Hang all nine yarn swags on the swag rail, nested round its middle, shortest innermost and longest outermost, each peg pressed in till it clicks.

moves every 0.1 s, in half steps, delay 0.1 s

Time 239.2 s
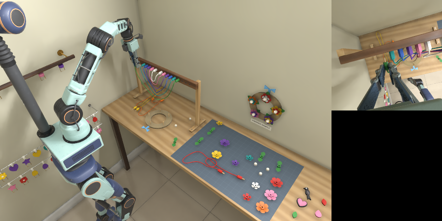C540 R436695598510599510572500431014e416610505

hold
hold
hold
hold
hold
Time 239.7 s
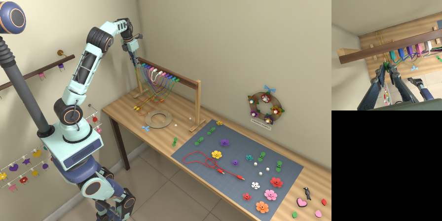C540 R436695598510599510572500431014e416610505

hold
hold
hold
R502498501
R505498505
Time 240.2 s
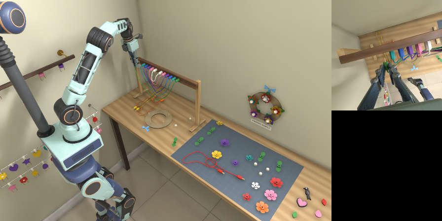C540 R436695598510599510572500431014e416610505

R508498508
R511500512
R511500512
R511500510
R511500510
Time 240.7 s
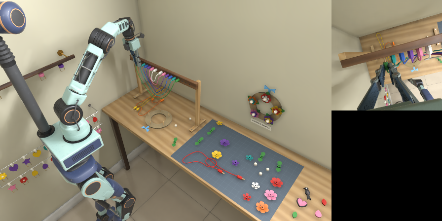C540 R438695600509599510572500431014e417612507

R511500510
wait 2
R505496503
hold
R505496505
R511498512
